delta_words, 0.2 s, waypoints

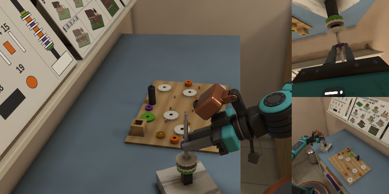R 64 568 708, -90 40 15, -17 0 -99, 26. Camera 1564, -4 52 85, 100 7 0

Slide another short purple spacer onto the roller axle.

R down 28 near 1 tipaway 0 close 2
